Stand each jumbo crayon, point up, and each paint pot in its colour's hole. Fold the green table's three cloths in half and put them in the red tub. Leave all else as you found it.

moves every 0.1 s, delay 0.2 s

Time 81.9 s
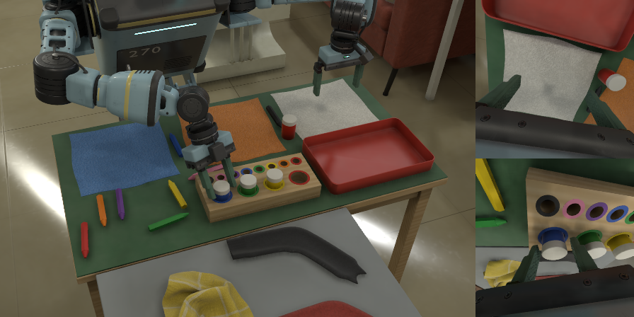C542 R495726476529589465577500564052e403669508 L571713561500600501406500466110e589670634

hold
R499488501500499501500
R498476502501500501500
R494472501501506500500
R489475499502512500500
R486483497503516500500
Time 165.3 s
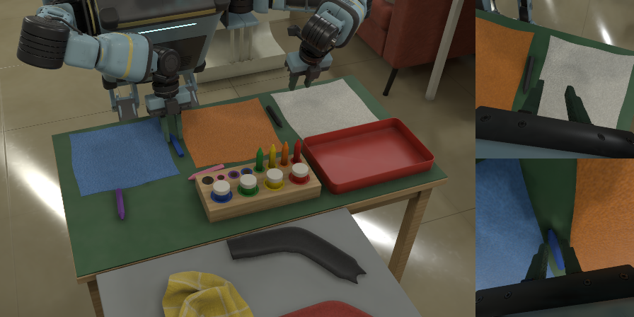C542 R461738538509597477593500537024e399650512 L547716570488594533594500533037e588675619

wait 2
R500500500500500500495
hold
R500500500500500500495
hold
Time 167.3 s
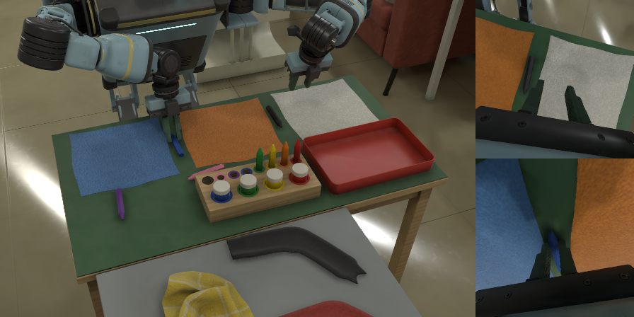C542 R461737538509597477593500537015e399649512 L547716570488594533594500533037e588675619

R505472497506510497500
R508484495508513496500
R509492494509514496500
R509495494509514495500
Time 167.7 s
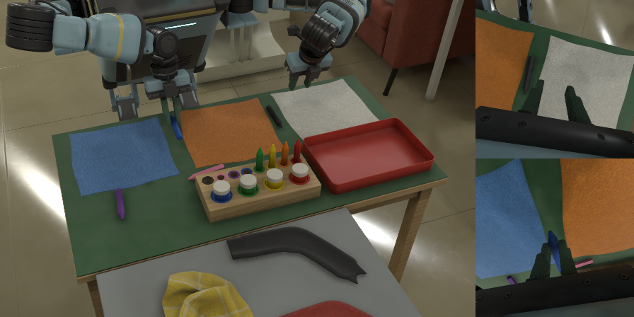C542 R462722538510598481595496530015e393642515 L547716570488594533594500533037e588675619

R509498494509515495500e492506497
R509499493509515495500e492506497
R509499493509514495500e493507497
R509499494509514495500
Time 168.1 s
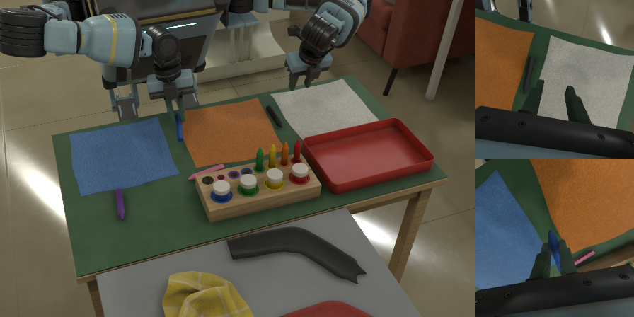C542 R466720535514599491599486507015e389645513 L547716570488594533594500533037e588675619

R510500494509515495500
R510499493509515495500
R510499493509514495500
R509499494509514495500
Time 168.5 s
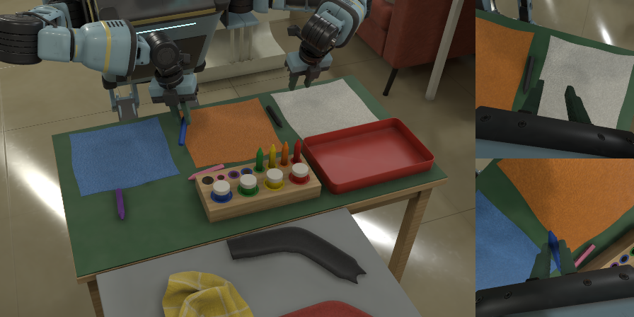C542 R470719532521598501596480483015e387648512 L547716570488594533594500533037e588675619

R509499493509514495500
R510499493509514495500
R510498493509515495500
R510498493509515495500e496505499
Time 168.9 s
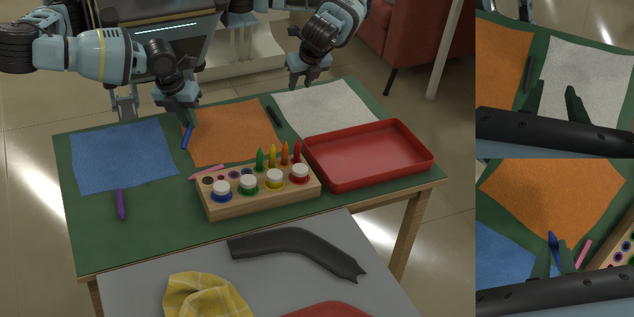C542 R474719529529595509588477459015e384653510 L547716570488594533594500533037e588675619

R510498493509514495500e496505499
R510499493509514495500e496505499
R510499492508514495500e497505499
R510498492509514495500
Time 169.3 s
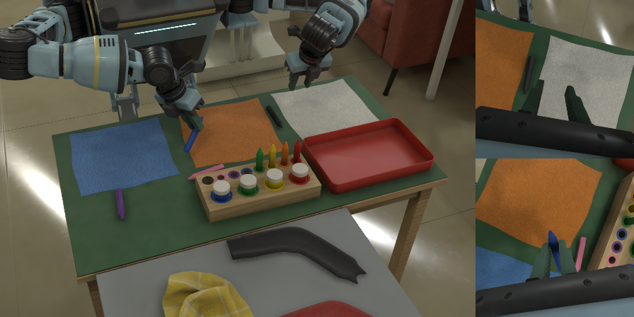C542 R479718526539591515575478438015e382656510 L547716570488594533594500533037e588675619

R510498493509515495500
R510498492509515495500
R510498492509514495500
R510498492509514495500
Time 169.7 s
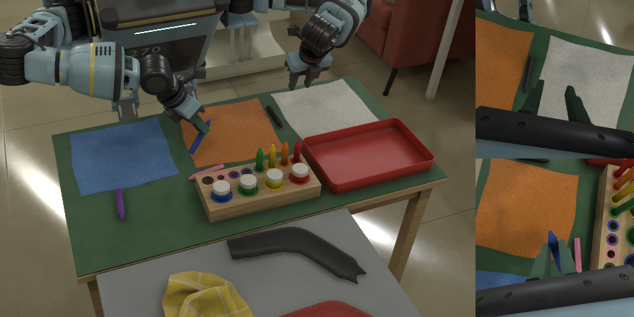C542 R483717523549586517558483420015e381658509 L547716570488594533594500533037e588675619

R511497491508514494500
R512496489508514493500
R513495488508513491500
R514494488507513490500
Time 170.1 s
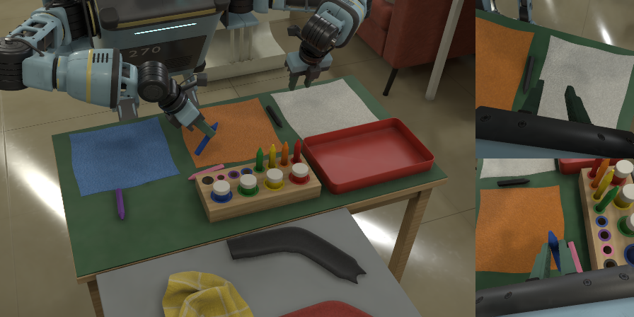C542 R488716519559579517538491408015e379661509 L547716570488594533594500533037e588675619

R515492487506512489500
R516490485504511487500e499503500
R518488483503510485500e499502500
R518487482501509484500e501502500
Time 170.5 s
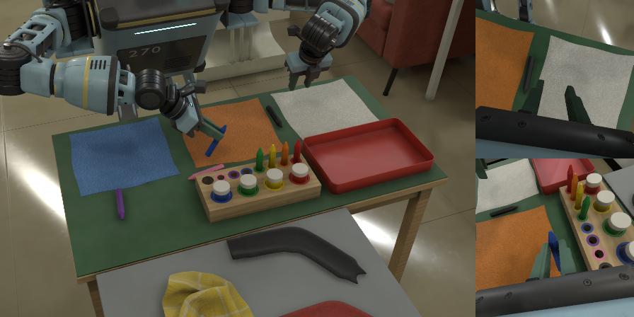C542 R494714513573568512519497402015e378664508 L547716570488594533594500533037e588675619

R517488482501508484500e504505499
R517487482501508484500e504513498
R518488483501508484500e502530497
R517490484501507484500e502547497
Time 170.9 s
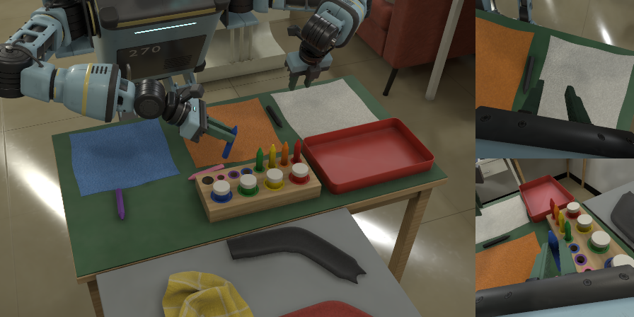C542 R501708506587549502504497400015e379665508 L547716570488594533594500533037e588675619

R512501485501506487500e501554500
R508511488501505491500
R505515493500503495500
R501517498
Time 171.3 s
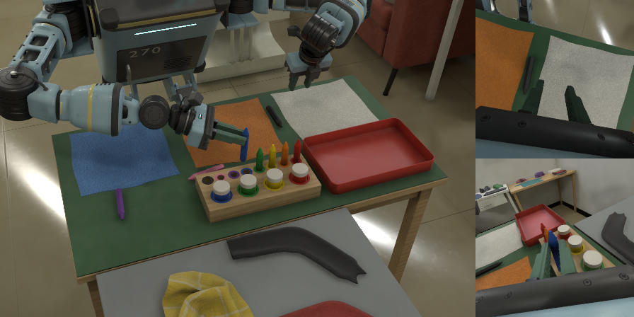C542 R508706499596529494493499400015e379682507 L547716570488594533594500533037e588676619

R500509500
hold
hold
hold
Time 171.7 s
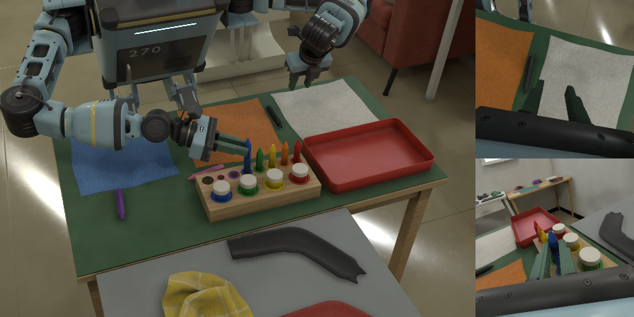C542 R509711497596525491491500400015e380693508 L547716570488594533594500533037e588675619

R499501501
R499502501
R499503500
R500503500
R500503500
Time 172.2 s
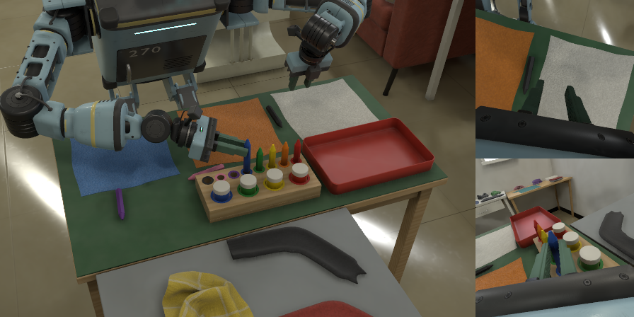C542 R509712497596525491491500400015e380693508 L547716570488594533594500533037e588675619

R500503500
R500503500
R500504500
R500505500
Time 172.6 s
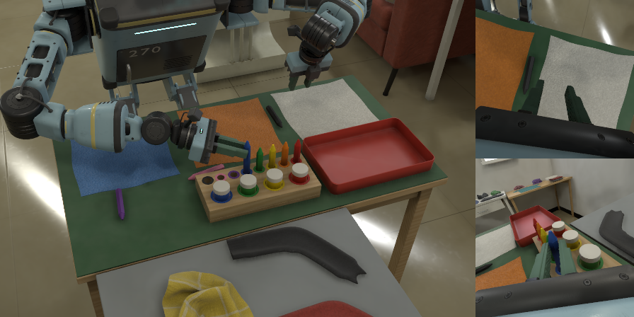C542 R509713497596525491491500400015e380694509 L547716570488594533594500533037e588675619

R500505500
R500505500
R500506500
R500506500
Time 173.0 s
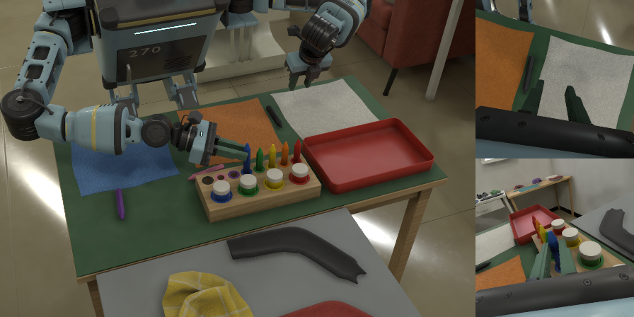C542 R509715497596525491491500400015e380695509 L547716570488594533594500533037e588675619

R500506500
R500505500
R500505500
R500505500
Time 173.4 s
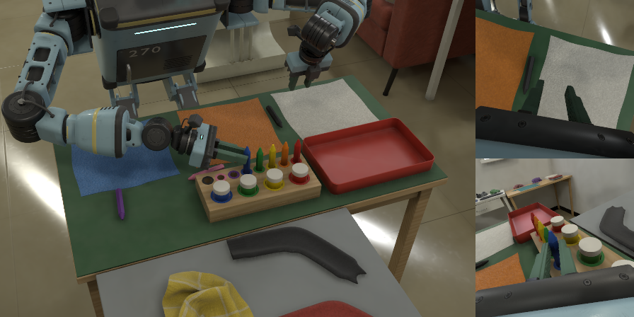C542 R509718497596525491491500400015e380697509 L547716570488594533594500533037e588675619

R500506500
R500506500
R500505500
R500500500
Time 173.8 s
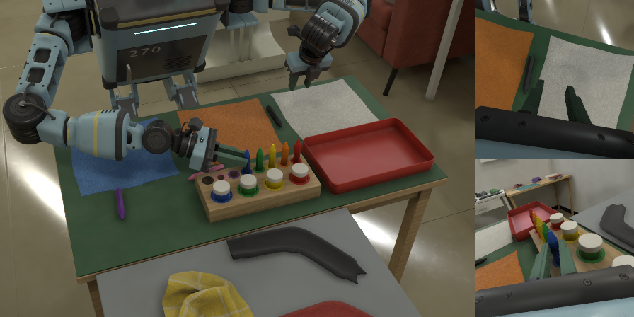C542 R509720497596525491491500400015e380699510 L547716570488594533594500533037e588675619

hold
hold
hold
hold
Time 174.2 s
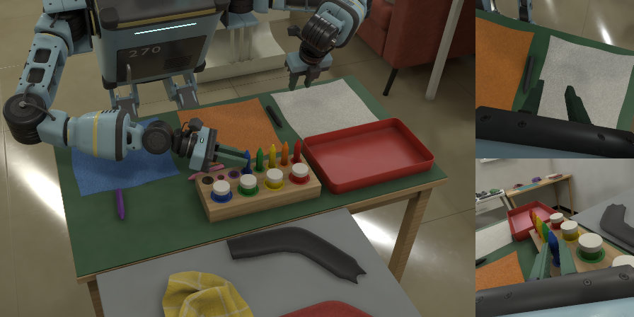C542 R509720497596525491491500400015e380699510 L547716570488594533594500533037e588675619

hold
R500500500500500500513
hold
hold
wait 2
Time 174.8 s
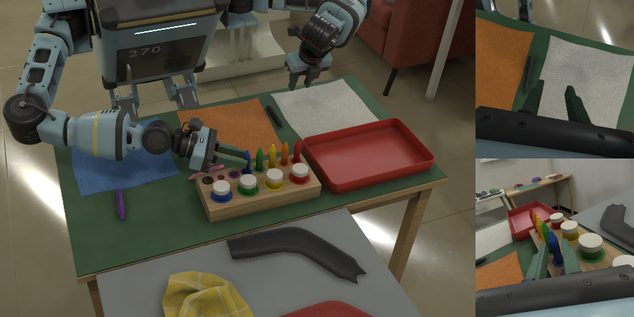C542 R509720497596525491491500400028e380699510 L547716570488594533594500533037e588675619

hold
hold
R490495501
R479488502
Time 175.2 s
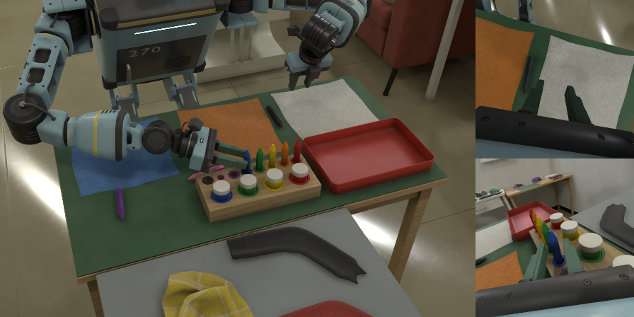C542 R509720497596525491491500400028e380699510 L547716570488594533594500533037e588675619

R472478502
R471472501501501501503
R473477497504504505500
R475488493508506509500e482469500
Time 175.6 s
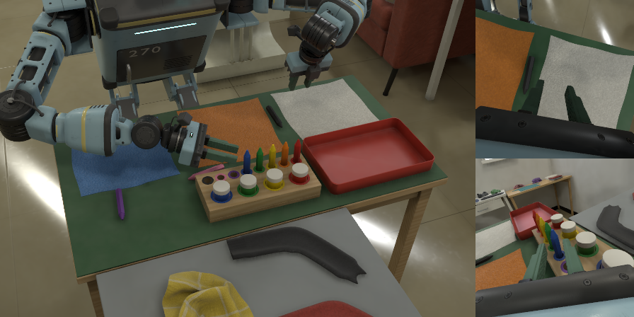C542 R501715498596525491491500400028e372696510 L547716570488594533594500533037e588675619

R477497491510507511500
R480503491510508512500
R483506492510508512500
R483506491510508512500
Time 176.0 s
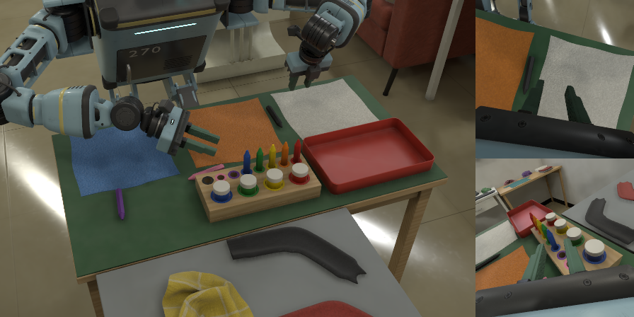C542 R490708495592536486482508402031e363684511 L547716570488594533594500533037e588675619

R483507490509508512500
R483507490509508512500
R483507491510508511500
R482506492510508511500e501487500
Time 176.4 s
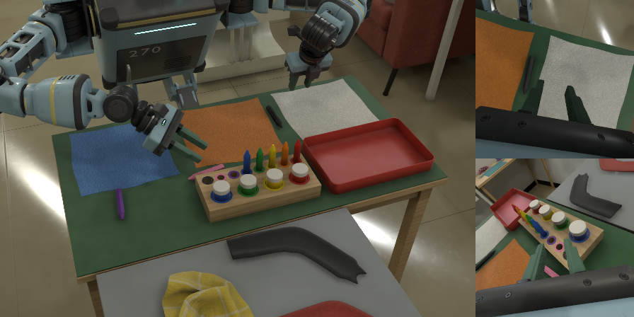C542 R482711492582554482468518407031e361678511 L547716570488594533594500533037e588675619

R482507492510508512500e502485500
R482506491510508512500e502489500
R482506492509508512500
R482506492510508512500
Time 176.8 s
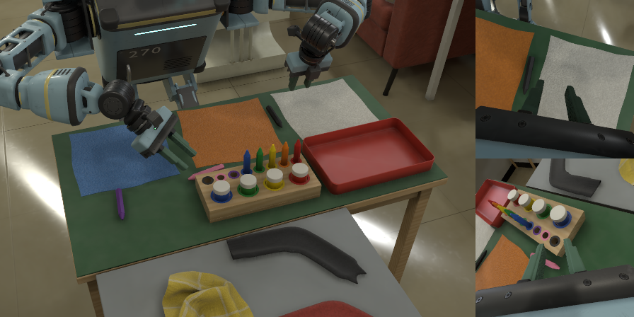C542 R475714488569570483454525415031e361673511 L547716570488594533594500533037e588675619

R482505492510508512500
R482505493510508511500
R482506493509508511500
R482505493509508512500
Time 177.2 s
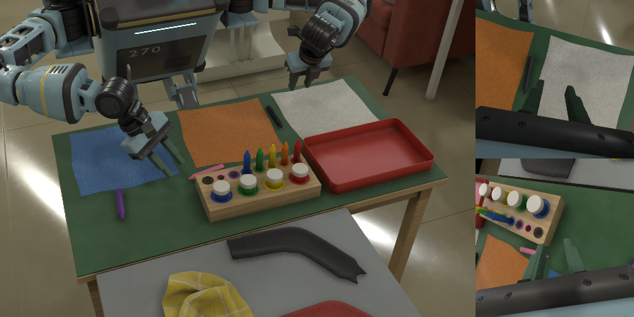C542 R467716485554583487439528426031e363670511 L547716570488594533594500533037e588675619

R482505493510508512500
R482505493510508512500
R481505493509508512500
R482504494509508511500
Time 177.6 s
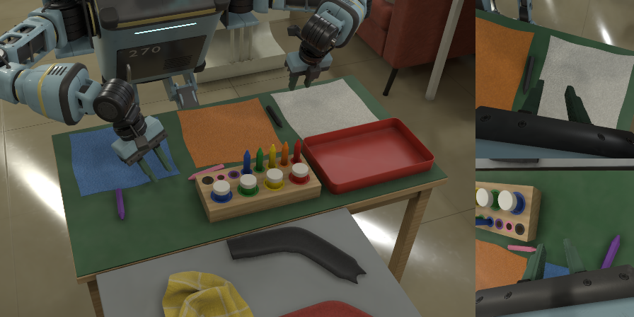C542 R459719482538592495426527438031e366668510 L547716570488594533594500533037e588675619

R482504494510508511500
R482504493510508512503
R482504493509508512500
R482504494509508512500e514495498
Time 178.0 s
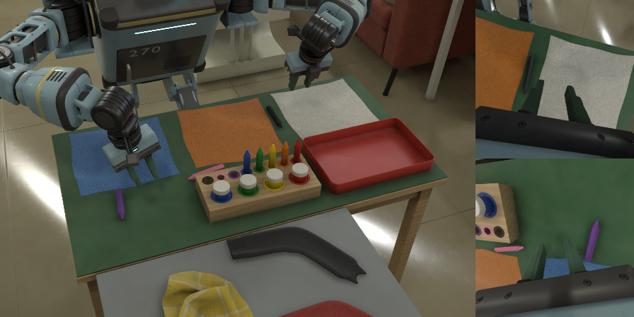C542 R450721479521598506415521451031e370666509 L547716570488594533594500533037e588675619

R482504494510508511500
R482504494510508511500
R482508494510508512500
R483512495509507511500
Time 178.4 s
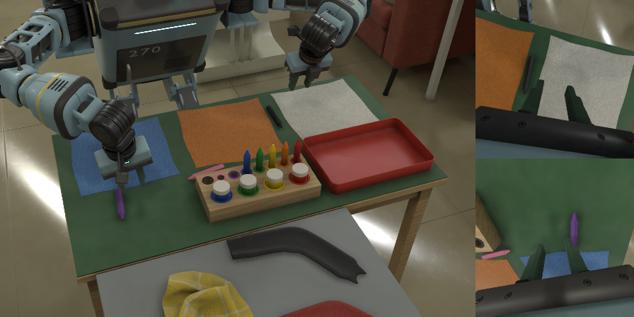C542 R443722476506598519407512465034e376665508 L547716570488594533594500533037e588675619

R487520496506505508500
R493525498504503505500
R497524499
R499518500
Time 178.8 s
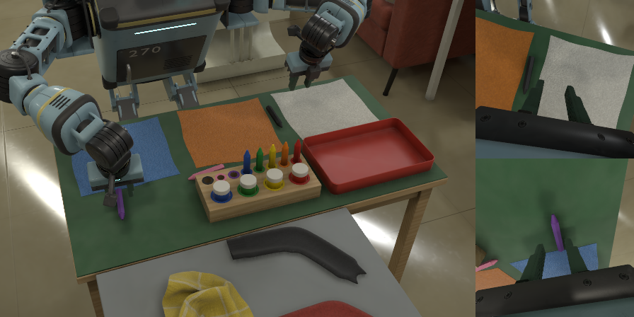C542 R436728474494595532403502476034e382669507 L547716570488594533594500533037e588675619

R500509500
hold
hold
hold
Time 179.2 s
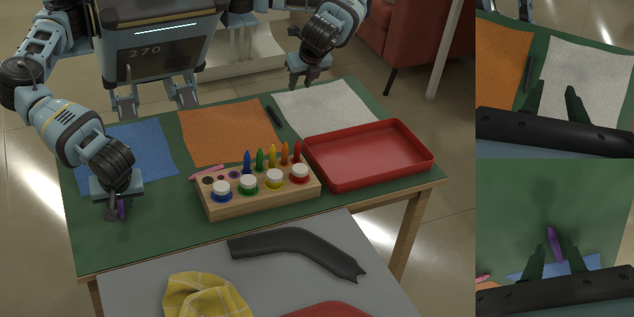C542 R435736474492594534403500477034e383673507 L547716570488594533594500533037e588675619

R500502500
R500505499
R500506499
R501505500
R501504500
